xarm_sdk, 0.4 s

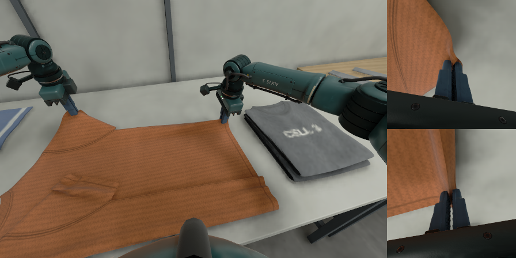R 608 -111 862, 15 5 -99, 96 25 16, 6. L 584 413 917, 14 6 -99, 96 24 15, 3. Base. Head 0 42. Camera 113 0 1258, 74 0 -67, 0 -100 0
right.set_servo_cartesian([608.1, -111.4, 862.0, 171.0, -0.4, 104.8])
right.set_gripper_position(43)
left.set_servo_cartesian([583.5, 412.5, 917.4, 171.4, -1.2, 104.4])
left.set_gripper_position(23)
base.move(0.0, 0.0, 0.0)
head.move(0.1, 42.1)

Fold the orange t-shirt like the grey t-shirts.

right.set_servo_cartesian([599.4, -113.8, 873.9, 165.7, -0.4, 104.8])
right.set_gripper_position(55)
left.set_servo_cartesian([557.0, 406.7, 954.0, 166.9, -1.2, 104.5])
left.set_gripper_position(9)
base.move(-0.2, -0.1, 0.0)
